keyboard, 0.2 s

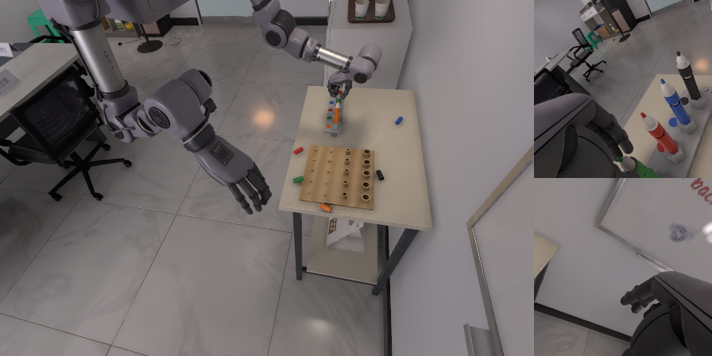R -104 492 384, 0 100 0, 87 0 -49, 96, tips 15 -12 123, 26 105 124, 5 106 125, -16 106 122, -40 102 103. L 227 714 1005, 0 100 0, 73 0 -69, 19, tips 15 -30 125, 22 -64 125, 5 -64 125, -11 -40 66, -27 -37 59. Base. Camera 849, -8 77 63, 100 10 0

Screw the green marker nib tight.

L> e1 x9 thumb 0 -5 0 index 0 4 0 middle 0 5 0
